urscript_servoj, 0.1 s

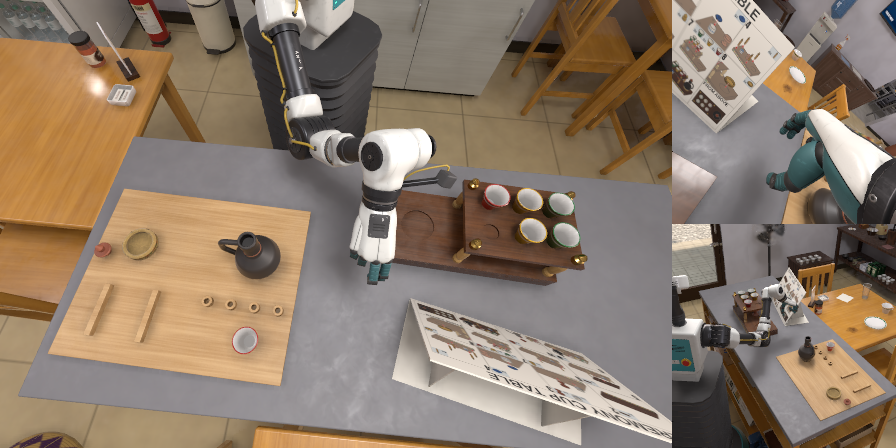R joints 46 31 86 -2 -106 41, 528 -517 200, 0 0 -100, 51 -86 0, 64, tips 15 7 124, 24 86 125, 7 87 125, -10 40 66, -21 39 60. Torso joints 348. Base. Camera 562 -728 791, -22 34 -91, 81 58 3
servoj([0.8076, 0.5457, 1.4981, -0.0371, -1.8435, 0.7207])
rq_move(85)
set_thumb([0.015, 0.007, 0.124])
set_index([0.024, 0.086, 0.125])
set_middle([0.007, 0.087, 0.125])
set_ring([-0.010, 0.040, 0.066])
set_little([-0.021, 0.039, 0.060])
set_torso([0.348])
set_base([0.000, 0.000, 0.0000])

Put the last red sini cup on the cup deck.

servoj([0.7073, 0.7198, 1.5063, 0.1495, -1.7680, 0.7664])
rq_move(84)
set_index([0.024, 0.087, 0.125])
set_base([0.000, 0.000, -0.0002])
